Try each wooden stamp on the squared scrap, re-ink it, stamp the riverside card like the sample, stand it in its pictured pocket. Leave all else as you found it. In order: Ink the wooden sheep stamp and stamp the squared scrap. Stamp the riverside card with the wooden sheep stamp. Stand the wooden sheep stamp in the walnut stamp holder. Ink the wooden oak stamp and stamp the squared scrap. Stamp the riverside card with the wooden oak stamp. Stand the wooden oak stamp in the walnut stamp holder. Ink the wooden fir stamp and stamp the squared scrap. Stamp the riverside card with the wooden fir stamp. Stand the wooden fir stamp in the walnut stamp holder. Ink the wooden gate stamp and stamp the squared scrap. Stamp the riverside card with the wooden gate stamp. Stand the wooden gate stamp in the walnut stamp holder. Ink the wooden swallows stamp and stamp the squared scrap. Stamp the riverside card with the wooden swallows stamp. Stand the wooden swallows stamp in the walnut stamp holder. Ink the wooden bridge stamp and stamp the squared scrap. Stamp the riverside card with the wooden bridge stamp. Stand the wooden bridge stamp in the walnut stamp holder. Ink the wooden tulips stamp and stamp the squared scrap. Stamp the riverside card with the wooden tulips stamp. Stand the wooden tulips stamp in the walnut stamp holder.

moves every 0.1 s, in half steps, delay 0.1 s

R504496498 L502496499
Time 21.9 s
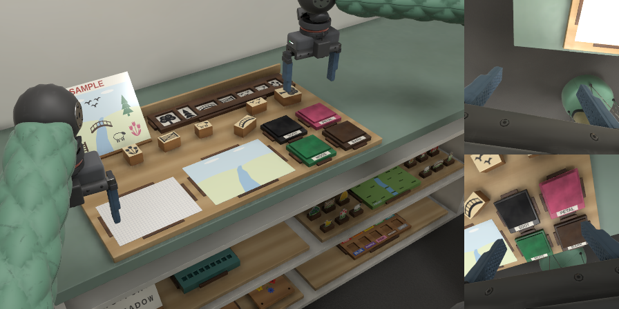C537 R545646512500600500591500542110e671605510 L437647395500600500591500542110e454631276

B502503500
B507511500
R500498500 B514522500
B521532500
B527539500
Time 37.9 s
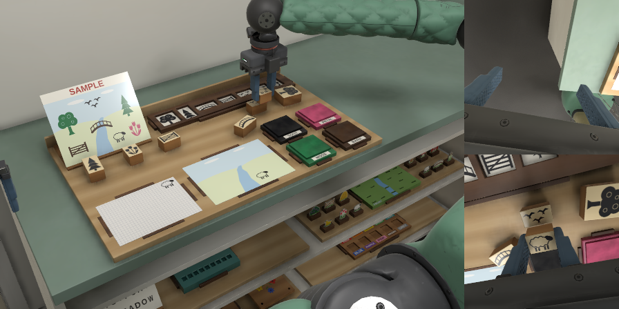C537 R519664535500600499584500554036e645616520 L392647402500600500591500542110e409631283

R506502611
R508506610e470510500
R505514590
R506518567
R503526536
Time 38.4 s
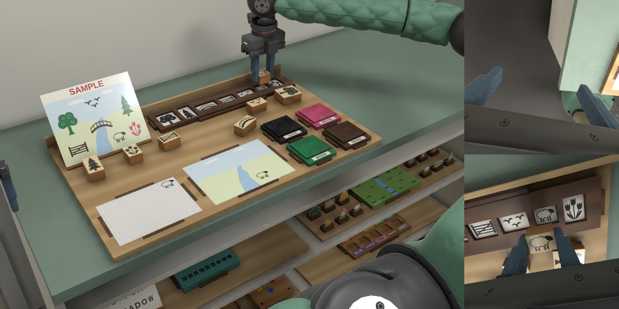C537 R520667560500600500584500554036e641618520 L392647402500600500591500542110e409631283

R503524512
R502524499
R501520497
R501512497
hold
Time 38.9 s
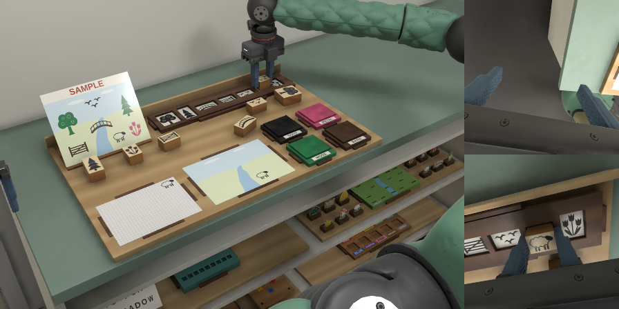C537 R520673562500600500584500554036e640622521 L392647402500600500591500542110e409631283

hold
hold
hold
R502498499500500500537
hold
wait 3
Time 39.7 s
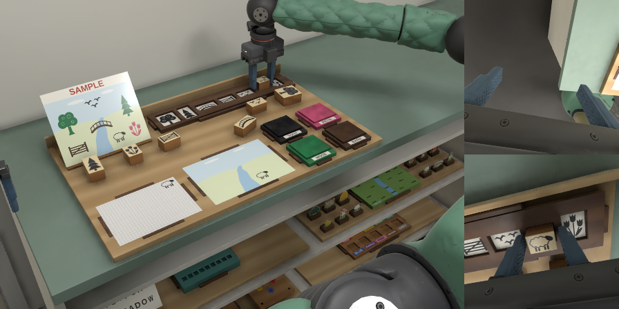C537 R520673562500600500584500554069e640622521 L392647402500600500591500542110e409631283

hold
R504488498
R502474499
R505462498e490486498
R511458491e495480498
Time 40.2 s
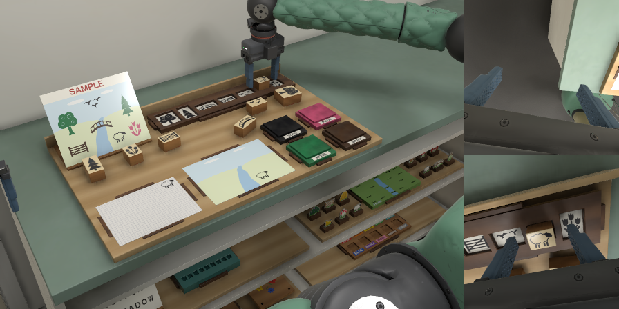C537 R520669562500600500584500554073e640620520 L392647402500600500591500542110e409631283

R526462480500504500500
R545472463500510500500
R560484449500514500500
R568494441500514500500
R559502450500512500500e556506497
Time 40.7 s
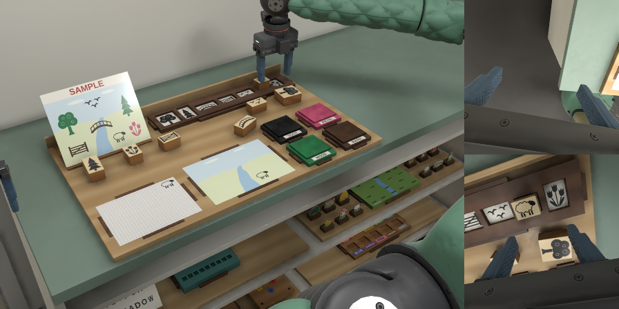C537 R531663552500600501588500547073e654617520 L392647402500600500591500542110e409631283

R543508463498508501500e534506498
R525510478e517508499
hold
R503500497
hold
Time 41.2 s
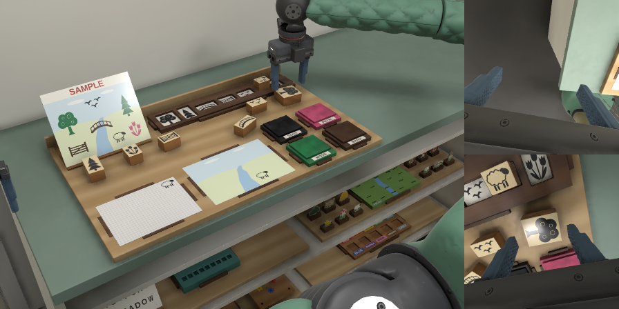C537 R537665547500600500590500544073e661617519 L392647402500600500591500542110e409631283

hold
R504516500
R504534500
R504542498
R502534499
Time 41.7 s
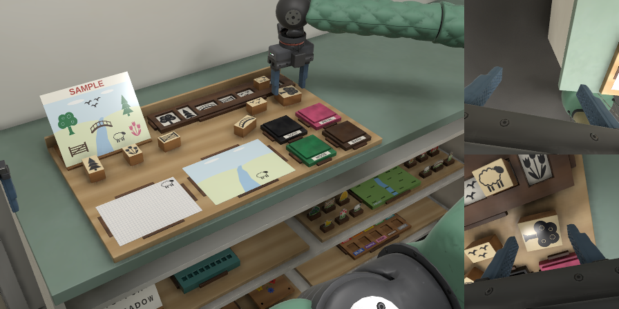C537 R537671547500600500590500544073e661620520 L392647402500600500591500542110e409631283

R502520499
R502506499
hold
hold
R502496499500500500460
R502498499500500500460
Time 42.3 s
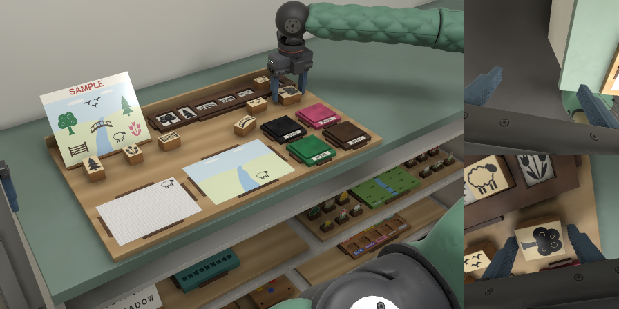C537 R537674547500600500590500544073e661622520 L392647402500600500591500542110e409631283

R502498499500500500460
R504498498500500500490
R503488497500500500490
R503472497500500500490e491486500
R503452483
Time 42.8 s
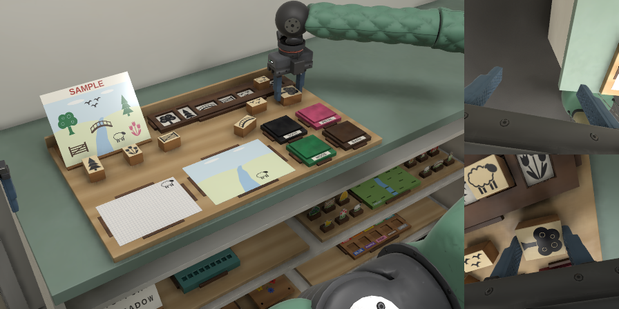C537 R537673546500600500590500544056e661621520 L392647402500600500591500542110e409631283

R507440462
R510444434
R514458413500498500500
R515474397500496500500e512488497
R516486394e512488497
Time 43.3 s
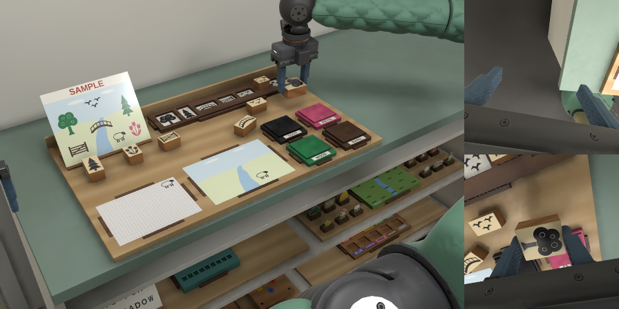C537 R539661532500600501590500544056e665615518 L392647402500600500591500542110e409631283

R515494392498498501500
R515498391498498501500
R515502392
R515504392499496498500e492498501
R516512399e490500502
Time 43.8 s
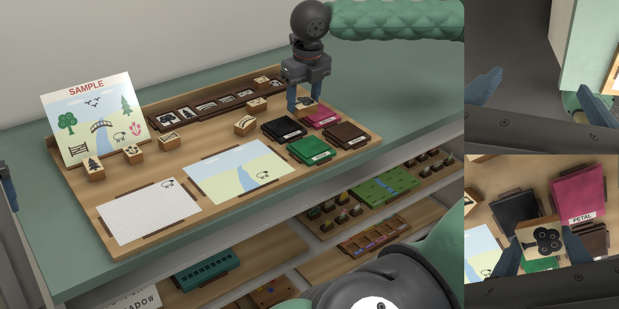C537 R542661504500600501589500546056e668614518 L392647402500600500591500542110e409631283

R514522413e488506503
R511532436498500501500
R505534463
R504532485
R503530497
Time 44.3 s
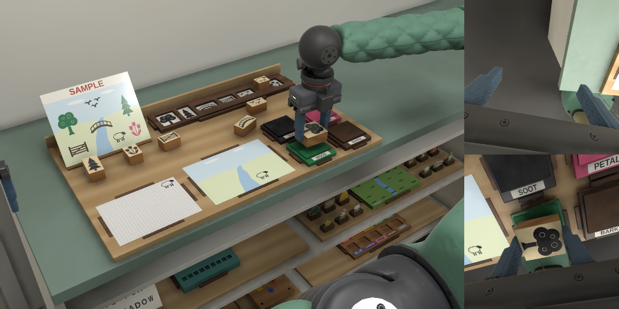C537 R544668488500600500588500547056e667616518 L392647402500600500591500542110e409631283

R502520499
R502514499
hold
hold
hold
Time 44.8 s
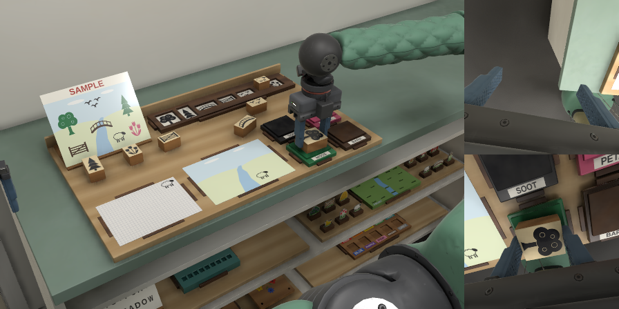C537 R545670488500600500588500547056e667617518 L392647402500600500591500542110e409631283

R501496497
R496478495
R477466484500498500500
R456462469
R428476451e403482508
R412490441500498500500e384484506
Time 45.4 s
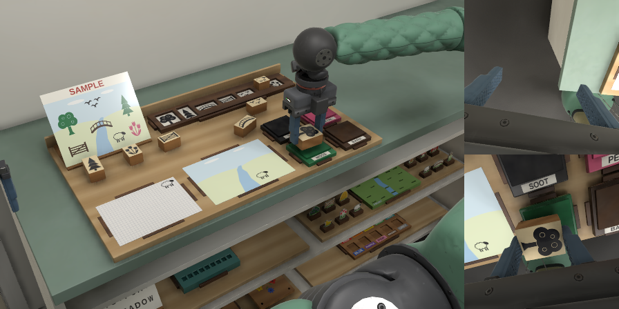C537 R538664484500600500588500548056e656613519 L392647402500600500591500542110e409631283

R403498436e374488502
R402498437501496502500
R401496435
R403496434501496502500
R406496437e376496479
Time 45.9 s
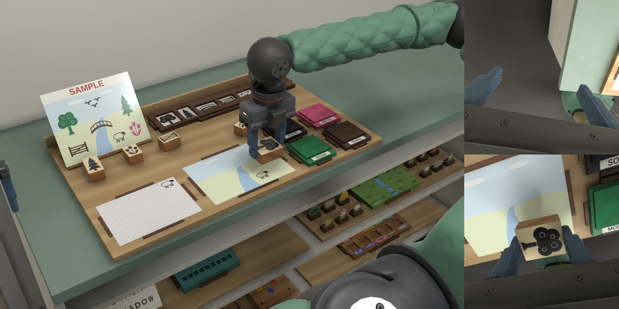C537 R512664468500600501587499550056e625611518 L392647402500600500591500542110e409631283

R403498434498496501500e377498474
R403498436e381502470
R401498435501496502500e381502464
R403496436
R409498440501498502500
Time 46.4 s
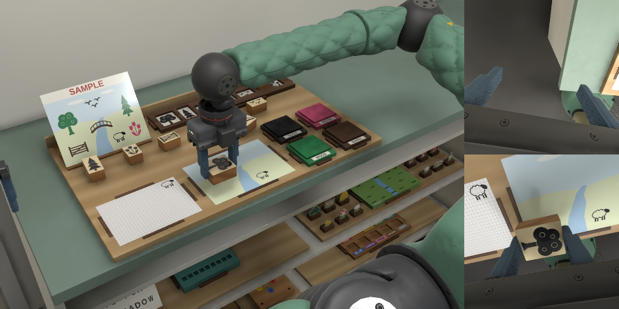C537 R487664451501600500585499553056e595609509 L392647402500600500591500542110e409631283

R426514452
R450532466499498503500
R475538483
R492536493
R501530497500500500500e490518498
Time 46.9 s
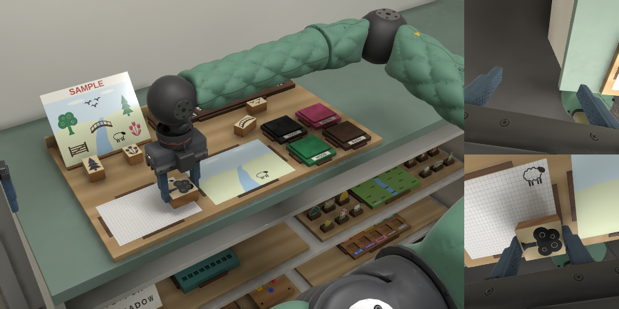C537 R472671442500600500584500554056e582614504 L392647402500600500591500542110e409631284

R504526498
R502514499
R503510501
R503494501
R504474500
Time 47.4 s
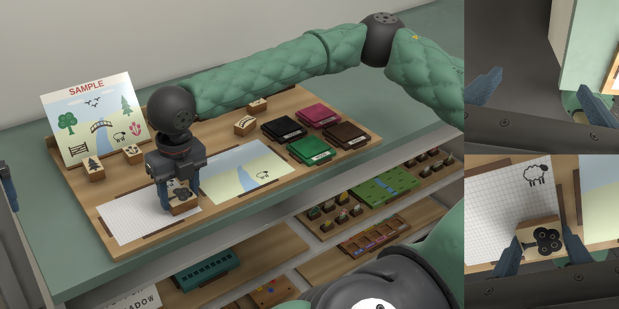C537 R472674442500600500584500554056e582614504 L392647402500600500591500542110e409631283

R510446502500496500500
R518432507500490500500
R534448518500484500500
R552476529500480500500e541494519
R572494544500470500500
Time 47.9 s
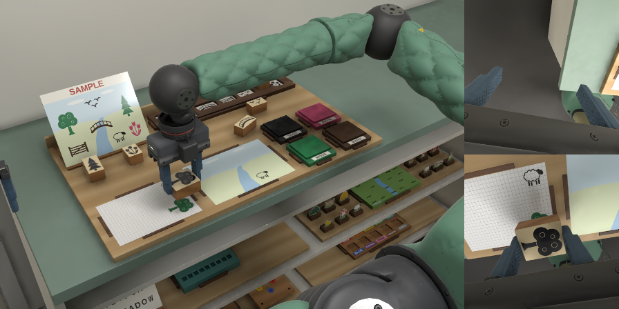C537 R476663444500600500580500560056e589609507 L392647402500600500591500542110e409631283

R588496555500460500500
R598498561500454500500
R599496561500450500500
R601496560502446499500e601516529
R599496561501444497500e601516525
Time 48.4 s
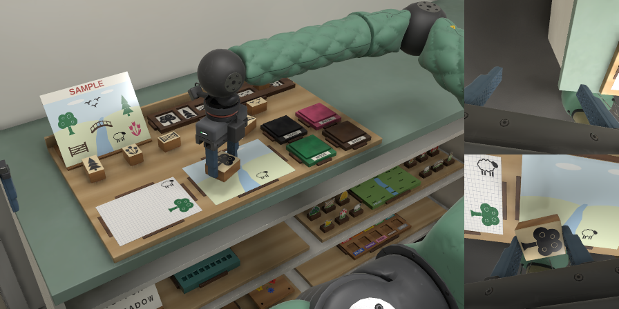C537 R499663459499600500552501586056e615613516 L392647402500600500591500542110e409631283

R599498561501444497500e604520522
R597498560500446500500e606520516
R597498560500446500500
R599496561500448500500
R599498559501452497500
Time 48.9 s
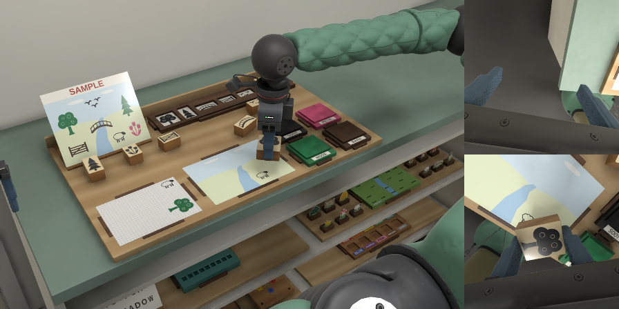C537 R524663475499600500505500600056e645618520 L392647402500600500591500542110e409631283

R594498559502458499500
R578502546500468500500
R560508537500478500500e563514494
R535520519499488498500
R515532509
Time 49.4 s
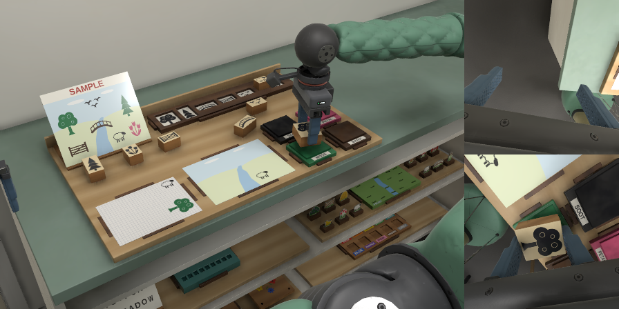C537 R544665487499600500475500597056e666622519 L392647402500600500591500542110e409631283

R505536502500498500500
R503530501
R504516498
hold
hold
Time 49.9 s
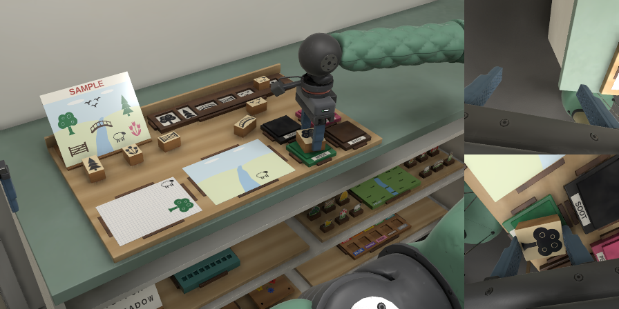C537 R544670488500600500474500597056e666624519 L392647402500600500591500542110e409630283

hold
R502496499
R498478496
R480458489500498500500
R459450481502496499500e442470506
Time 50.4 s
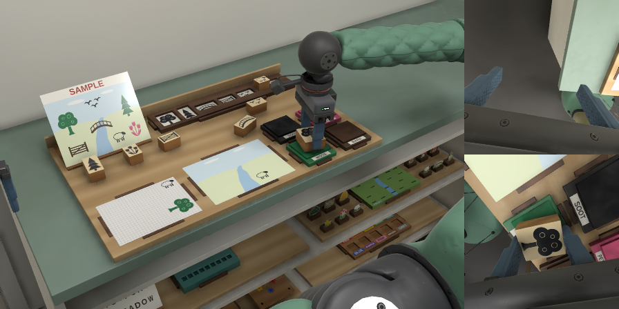C537 R543667488500600500473500596056e665623519 L392647402500600500591500542110e409631283

R430462470502492499500e409474508
R409480464500488500500e391486507
R398492462500484500500e379496504
R397496461501482502500e379502499
R396496459501482502500e379500493
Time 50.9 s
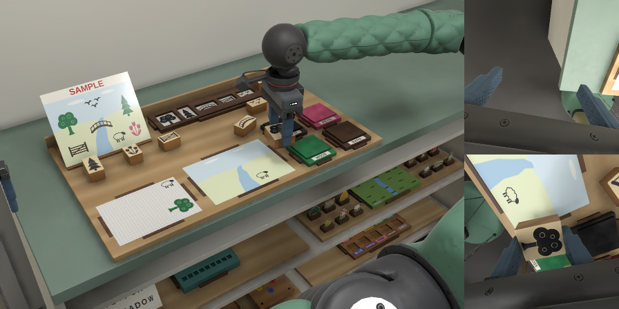C537 R520662479501600500463500593056e639618520 L392647402500600500591500542110e409631283

R396496459499482503500e381500488
R396498459501482502500
R400500462501482502500
R410512466501486502500
R423526471500490500500
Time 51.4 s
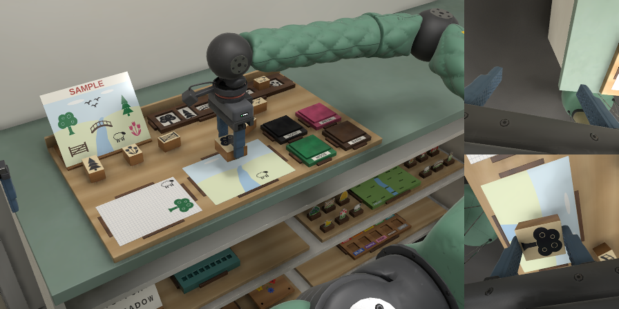C537 R494663469500600500449500586056e611618516 L392647402500600500591500542110e409631283

R449540479500494500500
R475544487e465524491
R491538495
R499526498
R502522499
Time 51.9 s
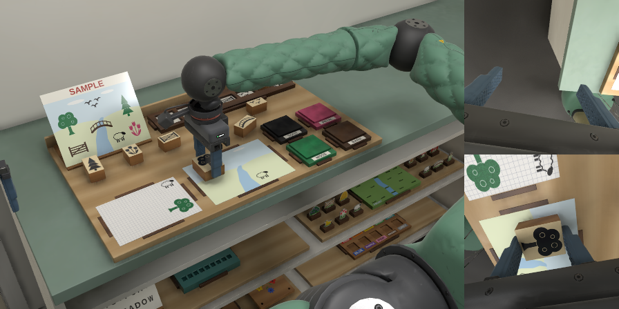C537 R486673466500600500447500585056e602623514 L392647402500600500591500542110e409631283

R504520498
R504512498
hold
hold
hold
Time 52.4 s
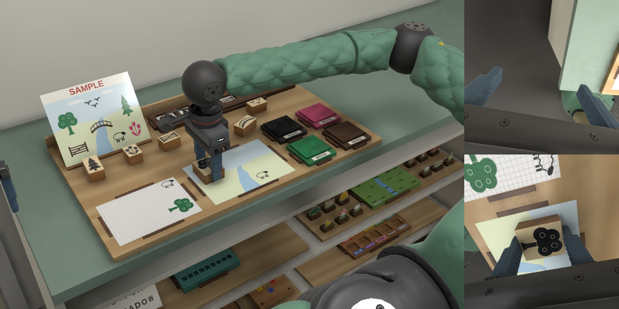C537 R486674466500600500447500585056e602624514 L392647402500600500591500542110e409631283

R502494499
R500474504
R492454521
R482444543
R468454571e482484493
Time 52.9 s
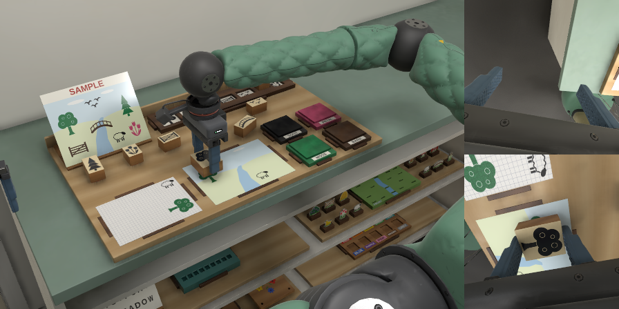C537 R483667471500600500447500585056e602621514 L392647402500600500591500542110e409631283

R458470591e476490491
R452484603501500502500e474498490
R449494606e466502487
R451496605
R451496605
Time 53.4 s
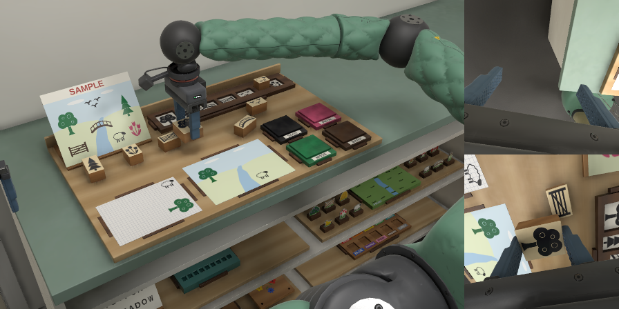C537 R471664497500600500447501584056e596619511 L392647402500600500591500542110e409631283

R451500605
R450504603e438506473
R459512589
R468518567
R484526538
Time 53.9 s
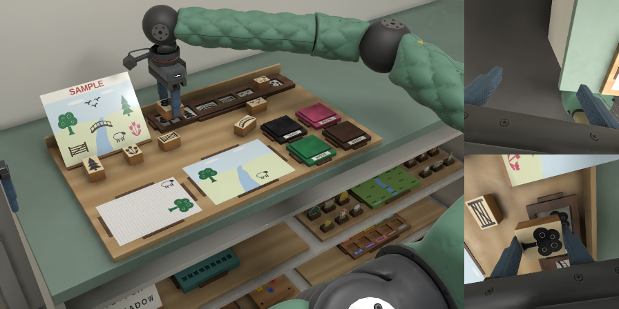C537 R459666520500600499447500585056e585620507 L392647402500600500591500542110e409631283

R496526515
R502524504
R502520499
R501512497
hold
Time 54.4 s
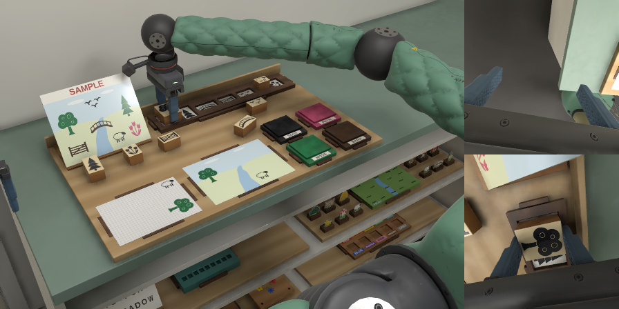C537 R458673522500600500447500585056e584624507 L392647402500600500591500542110e409631283

hold
R504496498
R504496498500500500520
hold
hold
hold
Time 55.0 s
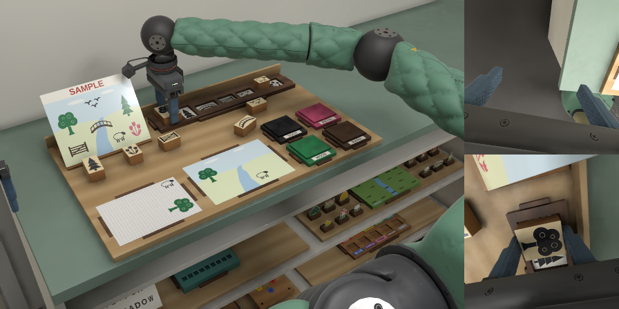C537 R458673522500600500447500585076e584624507 L392647402500600500591500542110e409631283

R502494499
R504478498
R504454498
R500424496e478464486
R495404489e471452480
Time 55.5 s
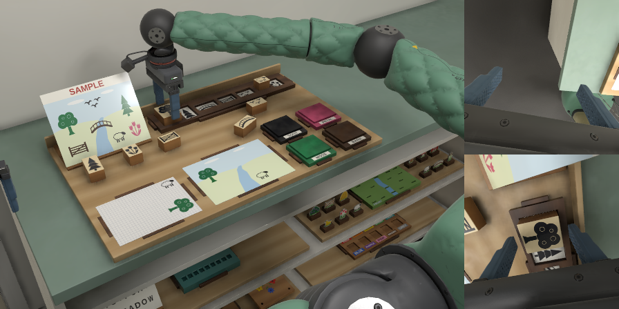C537 R458665522500600500447500585076e584620506 L392647402500600500591500542110e409631283

R487398475e464452474
R478412460e451464469
R466438443500502500500e442474464
R454464426e438484460
R446484413500504500500
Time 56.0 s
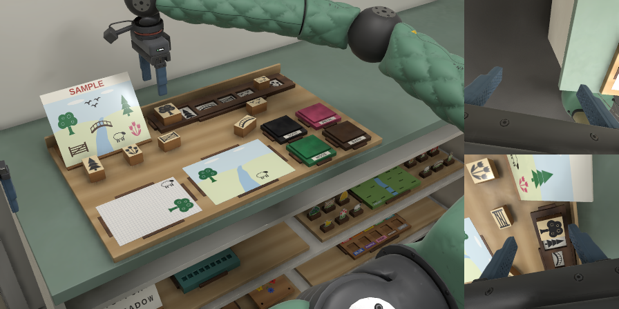C537 R450646511500600500447500585076e576609500 L392647402500600500591500542110e409631283

R441492406500504500500
R437496403500504500500
R437498403500504500500e421506441
R439498402e424502438
R442498405501504502500e421504437
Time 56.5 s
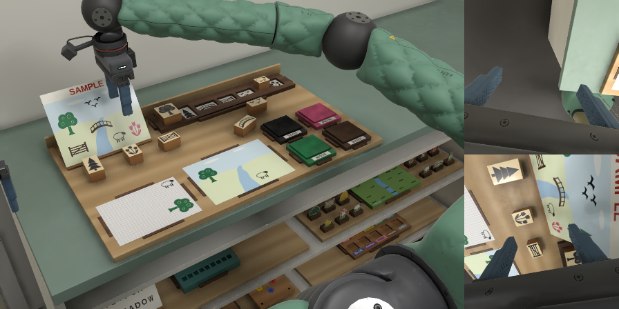C537 R434646486500600500450500587076e560608488 L392647402500600500591500542110e409630283

R446512414e429514440
R456532430e440522448
R467560447498502501500
R480578465
R492576482
